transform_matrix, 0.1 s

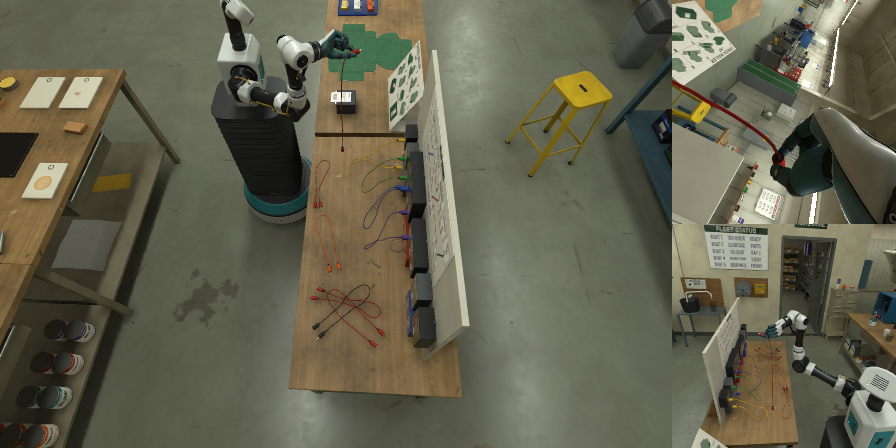R 546 -333 701, 97 0 -26, 0 100 -1, 3, tips 16 35 124, 16 60 125, 7 45 62, -10 43 56, -22 42 51. Base. Camera 582 -1487 1562, -7 46 -88, 100 5 -5
matrix: -0.257 0.000 0.966 0.546 -0.008 1.000 -0.003 -0.333 -0.966 -0.008 -0.257 0.701; gripper: 0.003; thumb: 0.016 0.035 0.124; index: 0.016 0.060 0.125; middle: 0.007 0.045 0.062; ring: -0.010 0.043 0.056; little: -0.022 0.042 0.051
base: 0.000 0.000 0.000

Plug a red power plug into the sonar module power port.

matrix: -0.258 0.000 0.966 0.546 -0.008 1.000 -0.003 -0.333 -0.966 -0.008 -0.258 0.701; gripper: 0.000; thumb: 0.021 0.068 0.108; index: 0.022 0.027 0.108; ring: -0.011 0.043 0.056
